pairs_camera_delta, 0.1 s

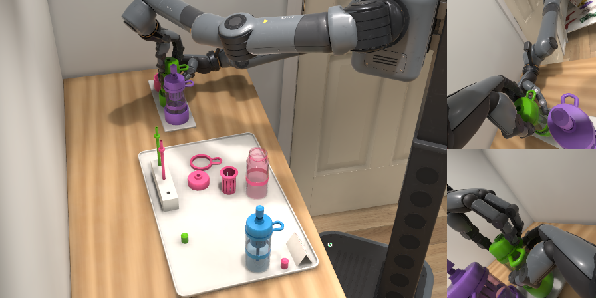R -161 -209 1966, -57 70 -44, -81 -37 46, 50, tips 17 11 123, 26 77 124, 6 79 125, -14 43 56. L -159 -254 1924, -1 77 64, -53 54 -66, 54, tips 17 -10 124, 27 -80 125, 6 -81 125, -13 -41 58. Camera 1183, 0 -77 -64

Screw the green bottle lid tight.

R: position x=+0 y=+0 z=+0 rotation rx=+0.1 ry=+0.1 rz=+0.0 grip=-14 thumb thumb_x=+2 thumb_y=+30 thumb_z=-6 index index_x=+0 index_y=-15 index_z=-2 middle middle_x=+0 middle_y=-16 middle_z=-4 ring ring_x=+0 ring_y=+0 ring_z=+0 | L: position x=+0 y=+0 z=+0 rotation rx=+0.0 ry=-12.6 rz=-10.4 grip=+4 thumb thumb_x=+0 thumb_y=+3 thumb_z=+0 index index_x=+0 index_y=-3 index_z=+0 middle middle_x=+0 middle_y=-3 middle_z=+0 ring ring_x=+0 ring_y=+0 ring_z=+0
